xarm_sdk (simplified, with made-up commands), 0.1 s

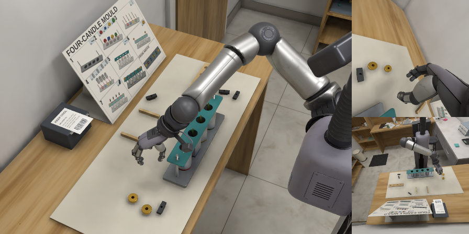R 500 109 128, -1 -1 -100, 85 52 -1, 40, tips 13 14 104, 20 66 105, 5 66 105, -8 34 56. Base. Camera 123 739 1063, 30 -63 -72, -90 -43 0
arm.set_servo_cartesian([499.6, 109.0, 127.5, -179.5, 0.3, 121.5])
arm.set_gripper_position(417)
arm.move_thumb(12.8, 14.0, 104.5)
arm.move_index(19.9, 66.3, 105.4)
arm.move_middle(4.9, 66.0, 105.0)
arm.move_ring(-8.2, 34.1, 55.7)
base.move(0.0, 0.0, 0.0)

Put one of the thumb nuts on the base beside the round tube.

arm.set_servo_cartesian([515.9, 164.8, 82.9, -180.0, -0.2, 131.0])
arm.set_gripper_position(442)
arm.move_thumb(12.9, 12.2, 104.5)
arm.move_index(19.9, 67.3, 105.4)
arm.move_middle(4.9, 66.6, 105.0)
arm.move_ring(-8.2, 34.1, 55.9)
base.move(0.1, 0.0, 0.0)
